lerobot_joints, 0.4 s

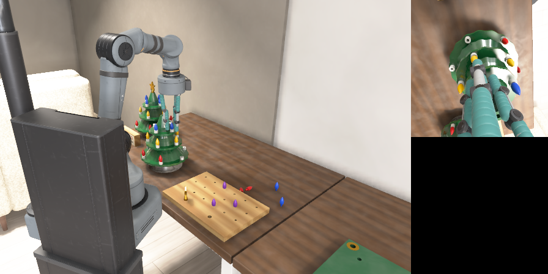R joints -44 60 5 100 -27 90 45, 454 24 185, 0 -1 -100, -100 -3 0, 29. Torso joints 662. Base. Camera -592 -503 664, 85 32 -41, 36 -93 1
{"j1.pos": -43.8, "j2.pos": 60.2, "j3.pos": 4.5, "j4.pos": 99.6, "j5.pos": -27.1, "j6.pos": 90.4, "j7.pos": 45.4, "grip.pos": 23, "t1.pos": 662.2, "forward.pos": 0.0, "left.pos": 0.0, "turn_left.pos": 0.0}

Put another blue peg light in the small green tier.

{"j1.pos": -43.0, "j2.pos": 59.4, "j3.pos": 4.0, "j4.pos": 98.0, "j5.pos": -28.2, "j6.pos": 93.1, "j7.pos": 44.3, "grip.pos": 23, "t1.pos": 662.2, "forward.pos": 0.0, "left.pos": 0.0, "turn_left.pos": 0.0}
